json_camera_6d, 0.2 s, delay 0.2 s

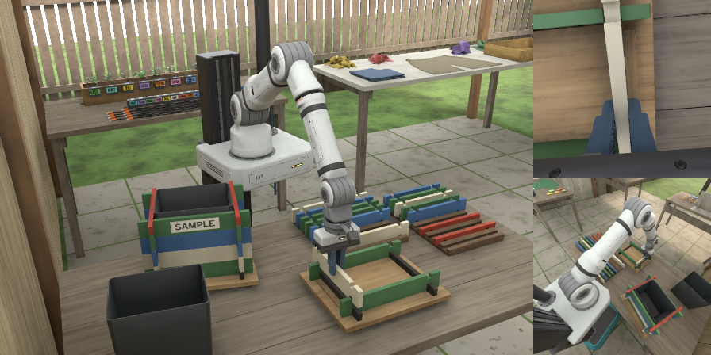R 181 239 1328, 3 91 41, -92 18 -34, 11. Base. Camera 880, -3 -91 -41
{"arm": {"position": [0.181, 0.239, 1.328], "rotation": [0.386, 0.363, -0.848, -0.922, 0.184, -0.341], "gripper": 0.011}, "base": [0.000, 0.000, 0.000]}

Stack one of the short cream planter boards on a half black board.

{"arm": {"position": [0.182, 0.252, 1.334], "rotation": [0.386, 0.364, -0.848, -0.922, 0.184, -0.341], "gripper": 0.001}, "base": [0.000, 0.000, 0.000]}
